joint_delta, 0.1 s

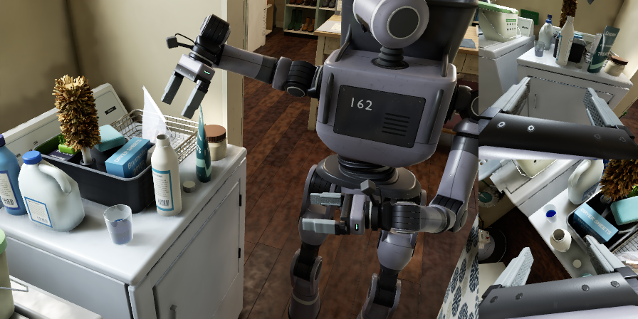R joints 140 77 -107 110 -100 98 55, 429 -462 314, 49 -28 -82, -48 -88 1, 94. L joints 28 -1 -23 93 75 -68 127, 460 -82 124, 9 -98 -18, -100 -9 0, 94. Torso joints 427. Camera 1235 62 738, -78 -34 -52, -41 91 1

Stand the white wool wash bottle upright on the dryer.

done
